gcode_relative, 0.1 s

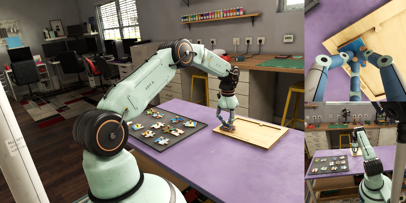R -67 -659 865, 2 0 -100, -91 -42 -2, 7, tips 0 -12 146, 10 6 146, -10 6 146. Base. Camera -530 262 1379, 69 -64 -34, -71 -69 -13

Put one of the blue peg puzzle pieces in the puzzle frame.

G91 G1 X0.1 Y0.0 Z-1.6 A0.0 B0.0 C0.0 S0.0
